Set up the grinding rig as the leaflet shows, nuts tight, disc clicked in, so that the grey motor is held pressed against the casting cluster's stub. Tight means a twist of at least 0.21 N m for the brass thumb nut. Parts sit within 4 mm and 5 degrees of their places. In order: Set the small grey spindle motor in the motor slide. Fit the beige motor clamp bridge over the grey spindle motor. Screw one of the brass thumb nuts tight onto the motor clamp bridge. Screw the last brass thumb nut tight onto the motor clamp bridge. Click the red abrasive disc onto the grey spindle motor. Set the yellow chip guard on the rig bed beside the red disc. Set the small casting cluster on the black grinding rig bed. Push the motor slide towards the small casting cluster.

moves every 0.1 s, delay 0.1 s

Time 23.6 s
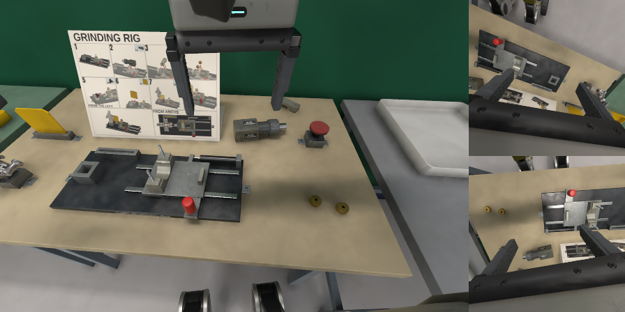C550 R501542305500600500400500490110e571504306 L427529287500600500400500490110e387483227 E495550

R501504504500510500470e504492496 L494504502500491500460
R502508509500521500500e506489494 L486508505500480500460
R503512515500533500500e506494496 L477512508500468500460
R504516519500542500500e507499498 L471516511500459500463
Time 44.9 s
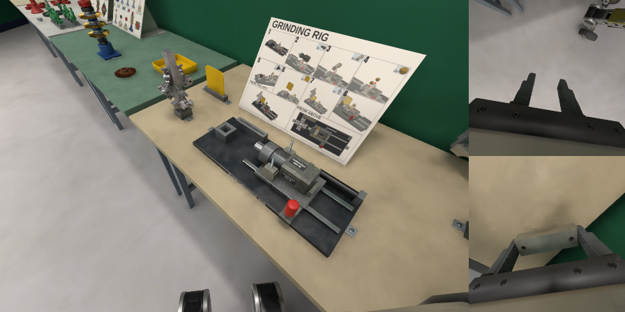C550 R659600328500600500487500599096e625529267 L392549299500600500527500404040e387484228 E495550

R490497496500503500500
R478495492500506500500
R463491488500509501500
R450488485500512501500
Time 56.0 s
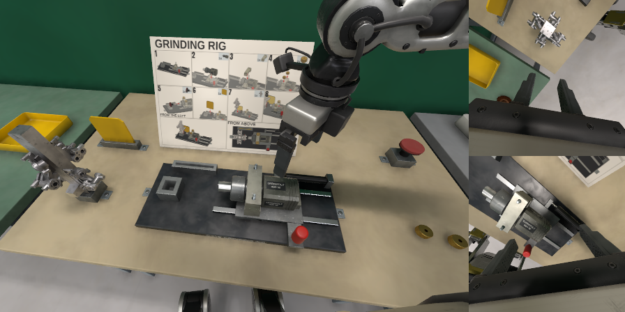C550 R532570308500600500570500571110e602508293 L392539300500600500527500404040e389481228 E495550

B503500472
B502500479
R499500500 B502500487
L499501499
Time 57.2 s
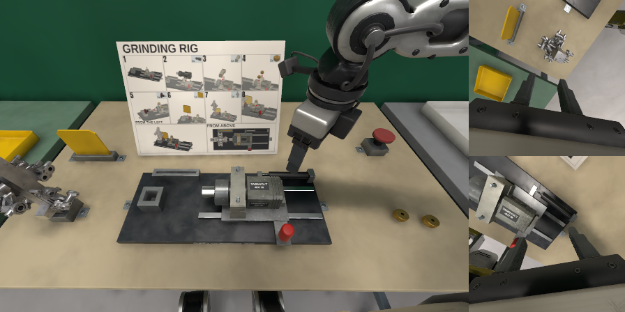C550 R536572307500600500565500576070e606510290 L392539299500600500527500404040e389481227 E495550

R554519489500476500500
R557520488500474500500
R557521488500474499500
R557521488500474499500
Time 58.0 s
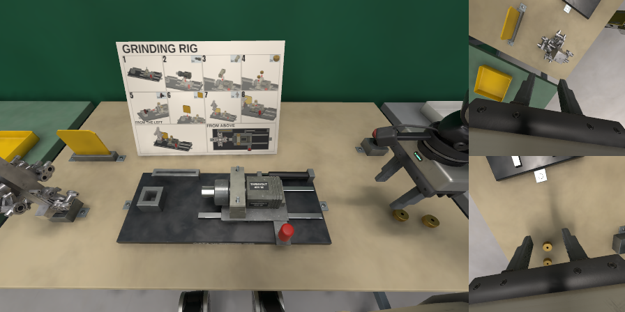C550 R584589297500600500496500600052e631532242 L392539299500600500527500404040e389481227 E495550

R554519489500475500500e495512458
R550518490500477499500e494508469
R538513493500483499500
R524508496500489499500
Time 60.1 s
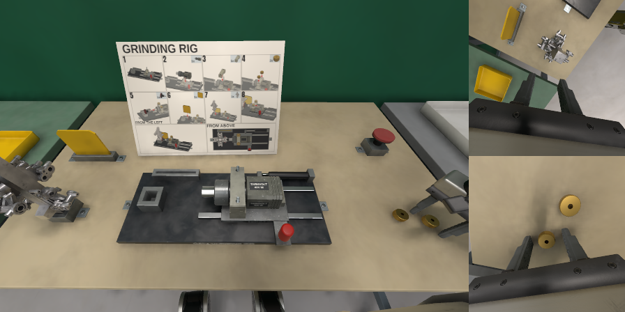C550 R614610290500600500450500587038e629537222 L392539299500600500527500404040e389481227 E495550

R500500500500500500473
R500498500
R500489500e499503496
R500480500e498505495
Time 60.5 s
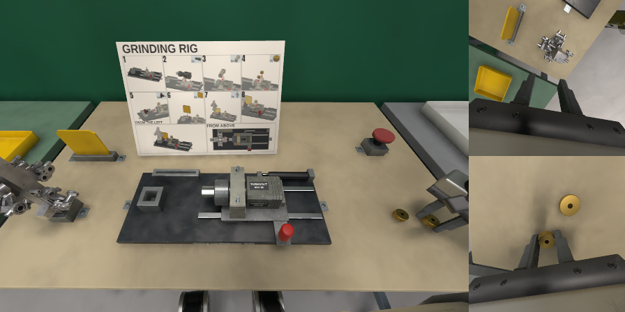C550 R614609290499600500450500587027e629537222 L392539299500600500527500404040e389481227 E495550

R500477500e499502495
R500480500e499502498
R500488499e499502500
hold
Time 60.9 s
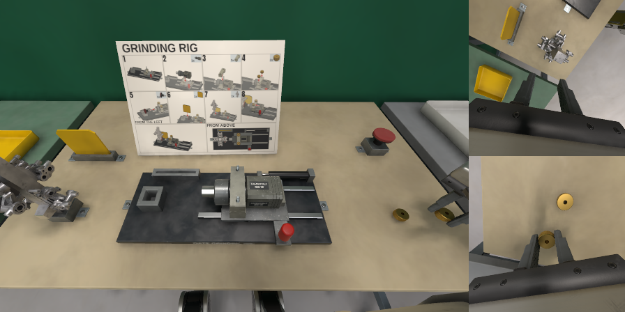C550 R614600291499600500450500587027e628539220 L392539299500600500527500404040e389481227 E495550

hold
hold
R491496502500495500500
R480490504500488500500
R467484506500480499500
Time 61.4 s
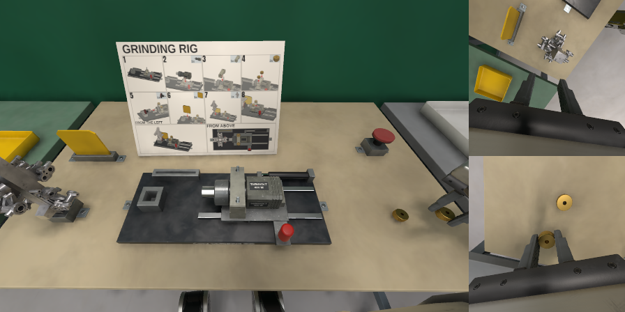C550 R612600291499600500448500585027e628539220 L392539299500600500527500404040e389481227 E495550

R456480508500473500500
R447478510500467500500
R443479511500465500500
R441481511500464501500
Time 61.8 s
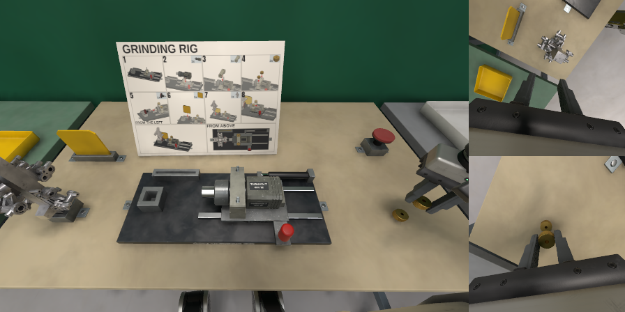C550 R594591294500600500419500559027e630535232 L392539299500600500527500404040e389481227 E495550

R440484511499463501500
R440486511500463500500
R439488511500462501500e477474568
R439489512500462501500
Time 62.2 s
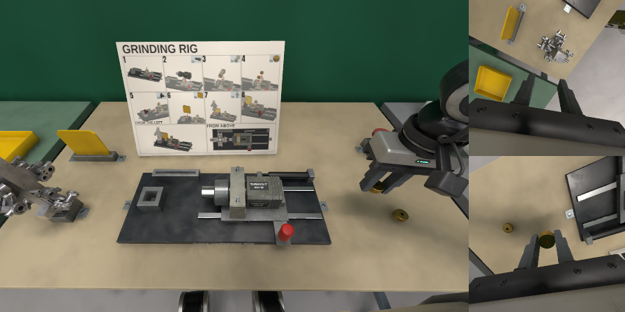C550 R571585298501600500401501514027e628527259 L392539299500600500527500404040e389481227 E495550

R439488513500463501500
R438489512500463501500
R438490512500462501500e449482551
R438492512500462501500
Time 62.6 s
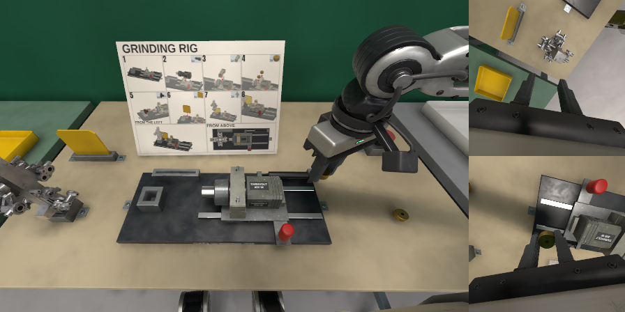C550 R541579303501600500413500451027e611517287 L392539299500600500527500404040e389481227 E495550

R439494512501463501500
R443499511501465501500
R449502511500469501500
R462503509500477501500e464501514
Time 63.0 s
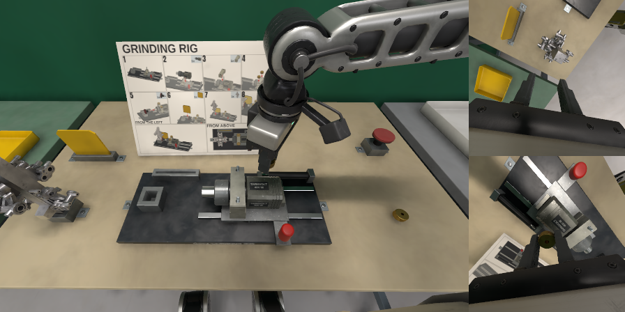C550 R518577307501600500447500415027e586513304 L392539299500600500527500404040e389481227 E495550

R476503506500485501500
R489502504501493501500
hold
hold
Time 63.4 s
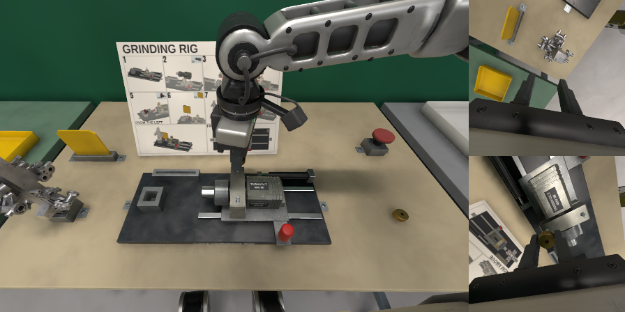C550 R503578310500600500476500403027e575514308 L392539299500600500527500404040e389481227 E495550

hold
hold
R500503500500496500500
R500507499500493500500
R500509499500495500500
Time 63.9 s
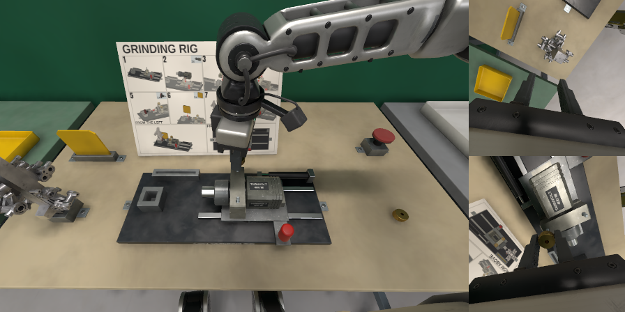C550 R503578310500600500477500403027e575514308 L392539299500600500527500404040e389481227 E495550

R500509500500498500500
R500509500
R500508500500504500500
R500505500500525500500
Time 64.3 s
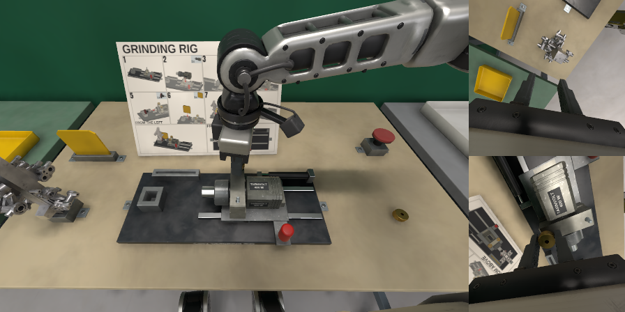C550 R503583310500600500483500401027e575517309 L392539299500600500527500404040e389481227 E495550

R500502500500547500500
R500500500500557500500e498493499
R500500500500559500500
R500500500500559500500
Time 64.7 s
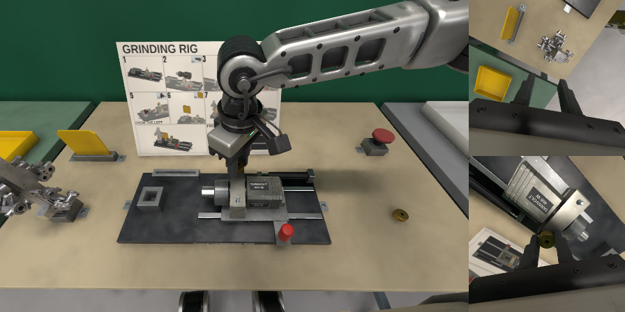C550 R503584310500600500431500427027e574516309 L392539299500600500527500404040e389481227 E495550

R499500500500559500500e498493499
R499500500499559500500
R499500500499559500500
R499500500500559500500
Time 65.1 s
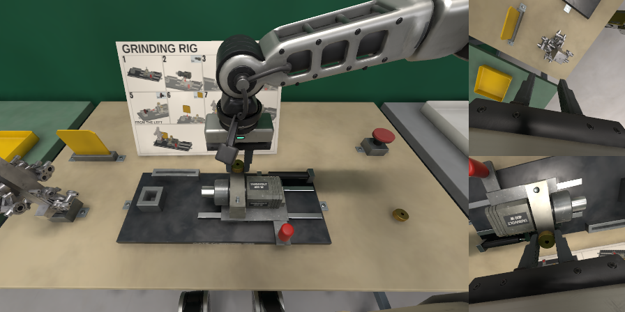C550 R503584310500600500400500508027e573513308 L392539299500600500527500404040e389481227 E495550

R499500500500559500500e497492499
R499500500500559500500
R499500500500559500500
R499500501500559500500e497491498
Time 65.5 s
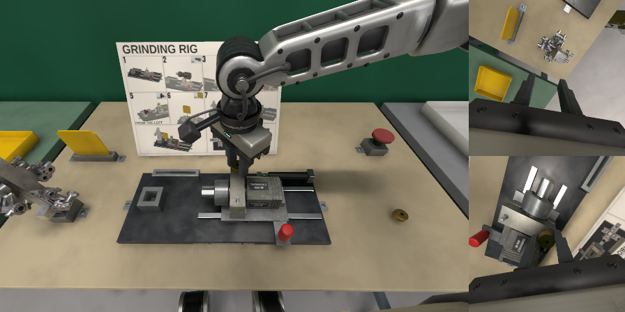C550 R503584310500600500444500583027e572511308 L392539299500600500527500404040e389481227 E495550

R499500501500559500500
R499500501500559500500
R499500501500559500500e496492498
R499500501500559500500
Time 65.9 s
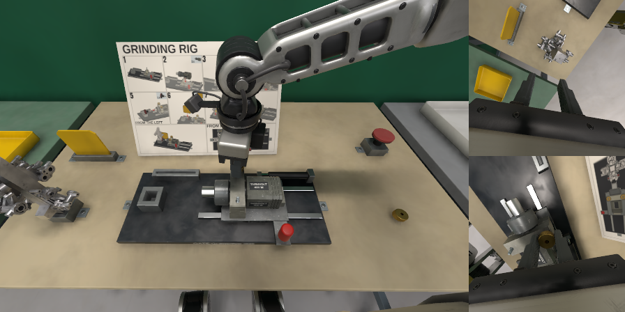C550 R503584310500600500530500596027e571507307 L392539299500600500527500404040e389481227 E495550

R499500501500560500500e496489497
R499500501500560500500
R499500501500559500500
R499500501500559501500e496488496
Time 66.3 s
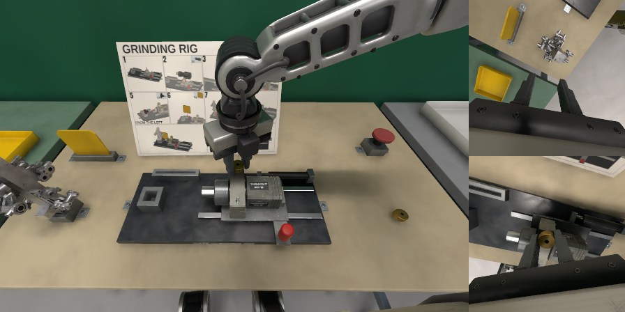C550 R503584310501600500593499536027e570503306 L392539299500600500527500404040e389481227 E495550

R500500501500559501500
R500500501500559500500
R500500501500559500500
R500500501500559500500e492485493
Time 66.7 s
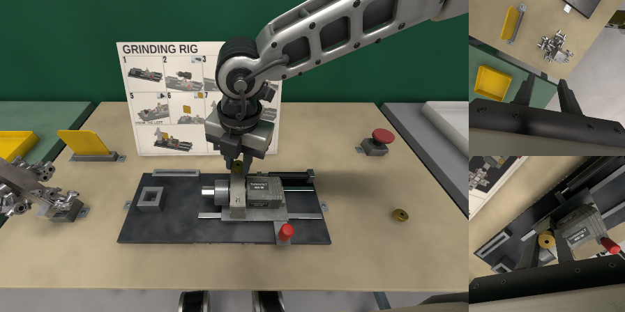C550 R503584310500600500586500450027e568498304 L392539299500600500527500404040e389481227 E495550

R500500501500555500500
R500500501500535500500
hold
hold
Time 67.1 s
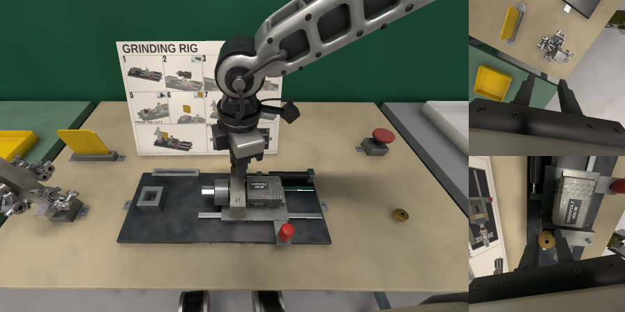C550 R503584310500600500530500405027e565492302 L392539299500600500527500404040e389481227 E495550

hold
R500500501500500500511
hold
R500500500
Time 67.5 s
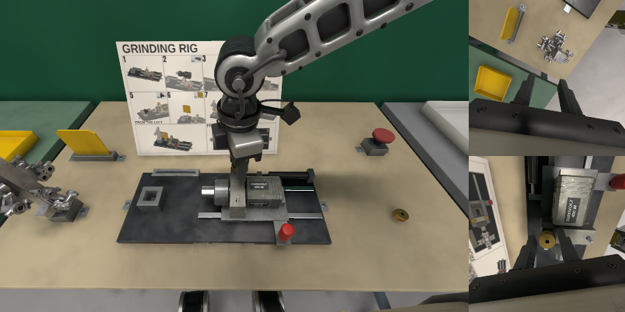C550 R503584310500600500528500404038e564492302 L392539299500600500527500404040e389481227 E495550

hold
R500500499500486500500
R500500500500462500500
R500500500500447500500
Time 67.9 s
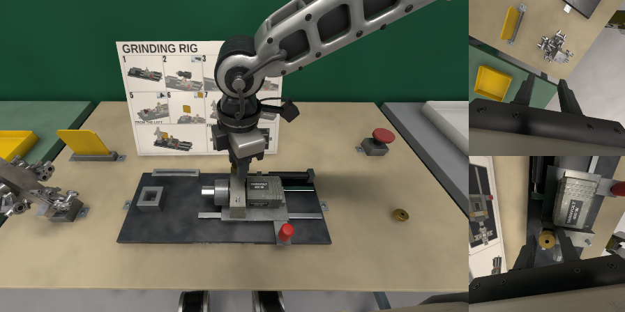C550 R503584310500600500543500410038e565493302 L392539299500600500527500404040e389481227 E495550

R500500500500442500500
R500500500500441500500
R500500500500441500500
R500500500500441500500e505509503
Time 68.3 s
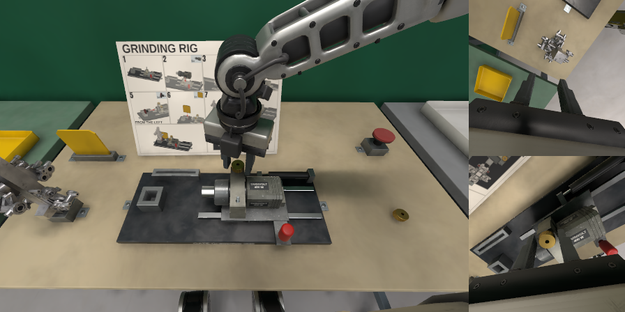C550 R503584310500600500594499465038e568499305 L392539299500600500527500404040e389481227 E495550

R500500500500441501500
R500500500500441501500
R500500500501441500500
R500501500501441500500e502506502
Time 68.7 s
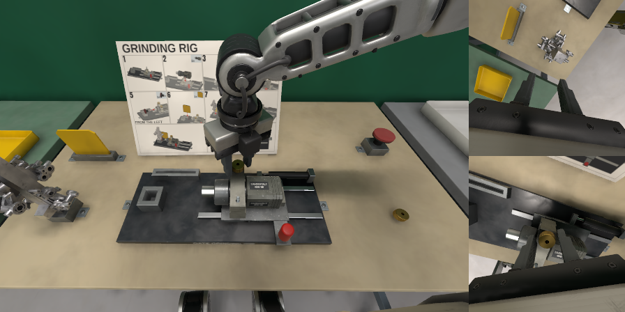C550 R503584310500600500580500561038e571504306 L392539299500600500527500404040e389481227 E495550

R500501500500441500500
R500500500500441500500
R500500500500441500500
R500500500500441500500
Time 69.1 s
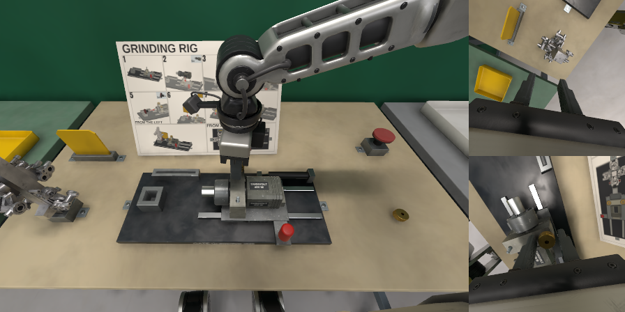C550 R503584310500600500513500599038e572508307 L392539299500600500527500404040e389481227 E495550

R500500500500441500500e502505501
R500500500500441500500
R499500500500441500500
R500500500500441500500
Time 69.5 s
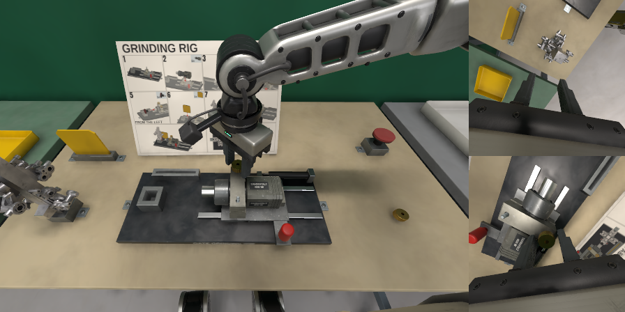C550 R503584310500600500423500564038e573511308 L392539299500600500527500404040e389481227 E495550

R501500500500441500500e502505501
R500500500500441500500
R500500500500441500500
R500500500500441500500e500506501
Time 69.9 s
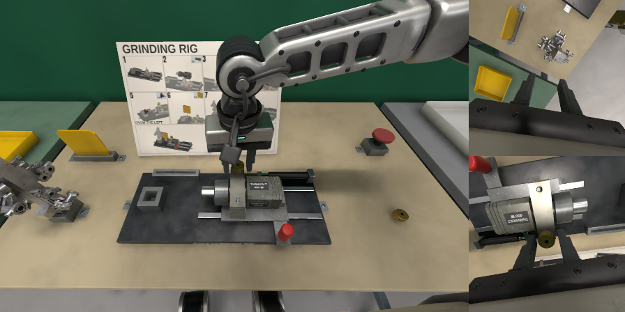C550 R503584310500600500402500480038e573514309 L392539299500600500527500404040e389481227 E495550

R500500500500441500500
R500500500500441500500
R500500501500441500500e502502500
R500501500500454500480
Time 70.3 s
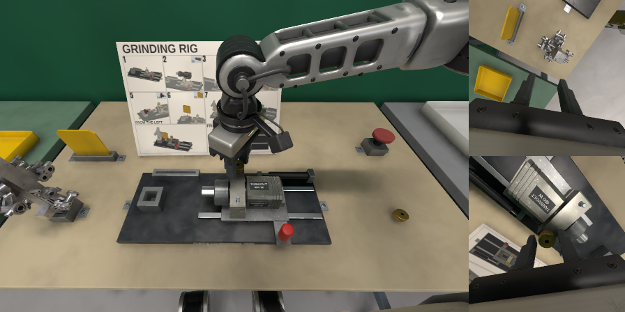C550 R503584310500600500454500411038e574517309 L392539299500600500527500404040e389481227 E495550

R500500500500478500500
R500500501
hold
R500500501501514500500
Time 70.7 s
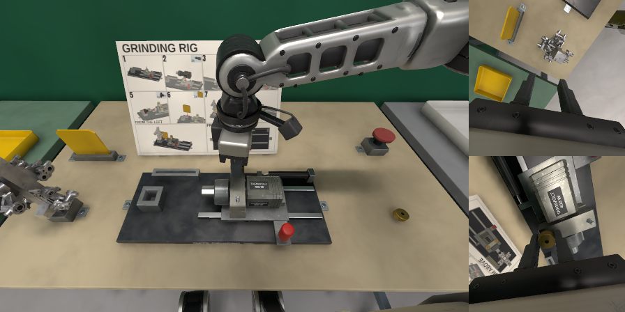C550 R503584310500600499484499401027e574517309 L392538299500600500527500404040e389481227 E495550

R500500501500537500500
R500500501500554500500
R500500501500559500500e499493499
R500500500500559500500
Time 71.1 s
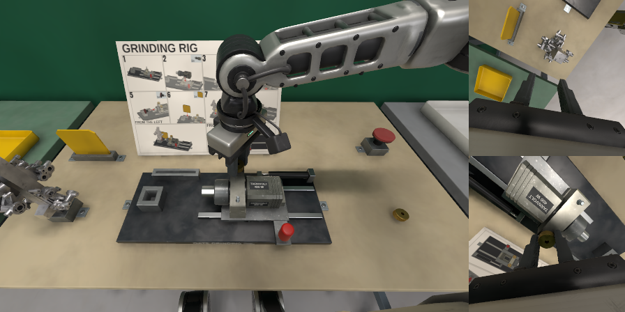C550 R503584310500600500440500420027e574517309 L392538299500600500527500404040e389481227 E495550

R500500500500559500500
R500500500500559500500
R500500500500559500500e498493499
R500500500500559500500
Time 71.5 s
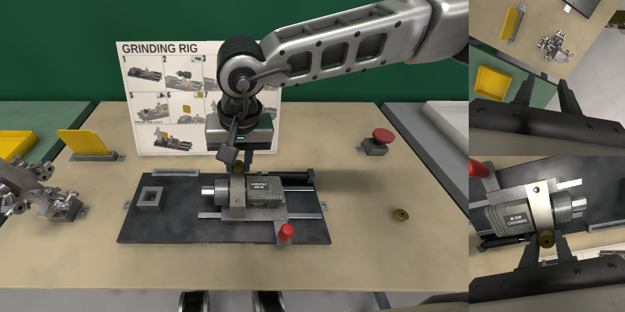C550 R503584310500600500400500508027e574514309 L392539299500600500527500404040e389481227 E495550

R500500500500559500500
R499500500500559500500e497490498
R499499500500559500500
R499499500500560500500
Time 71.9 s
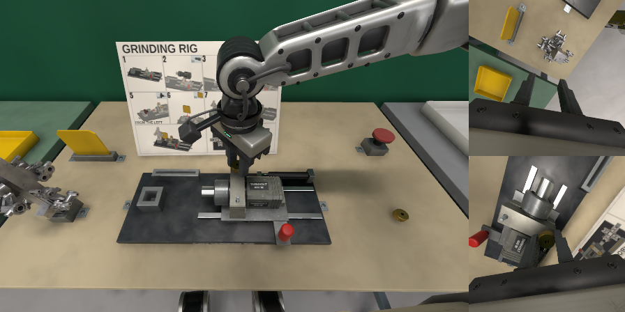C550 R503584310500600500444500583027e573511308 L392539299500600500527500404040e389481227 E495550

R499499500499560500500
R499499500499559500500
R499499501500559500500e497490498
R499499501500559500500
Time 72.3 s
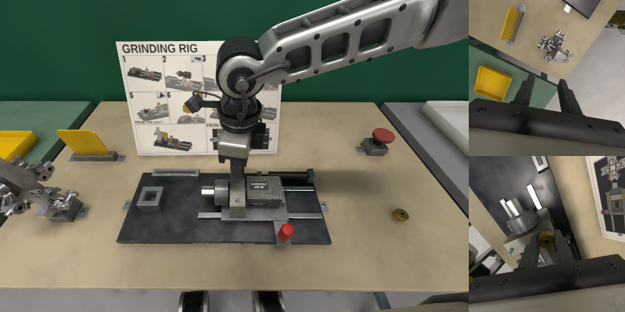C550 R503584310500600500530500595027e572508307 L392539299500600500527500404040e389481227 E495550

R499499501500559500500
R499499501500559500500e496490497
R499499501500559500500
R499499501500559500500
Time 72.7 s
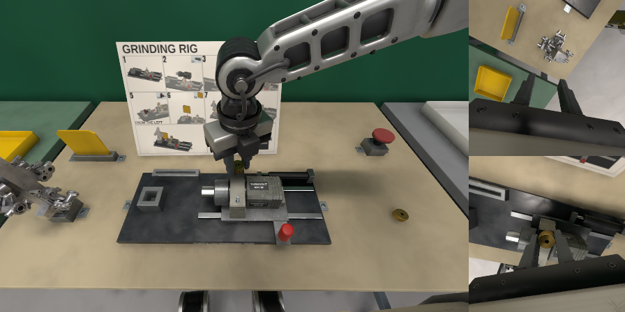C550 R503585310500600500589500546027e570504306 L392539299500600500527500404040e389481227 E495550

R499499501500559500500e495488496
R499499501500559500500
R499499501500559500500
R499499501500560500500e493485494
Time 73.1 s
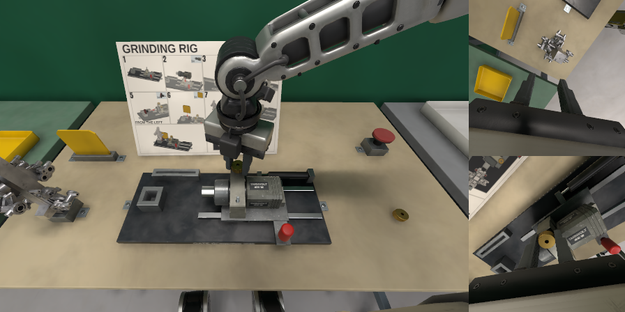C550 R503584310500600500587500450027e568499305 L392539299500600500527500404040e389481227 E495550

R499499501500560500500
R500499501500546500500
R500499501500522500500
hold
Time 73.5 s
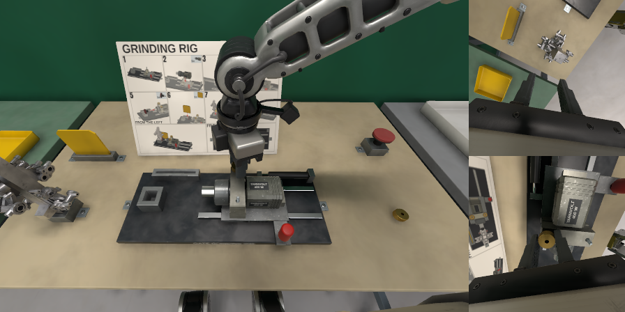C550 R503584310500600500533500406027e565494303 L392539299500600500527500404040e389481227 E495550

hold
R499499501500499500511
hold
R500499500
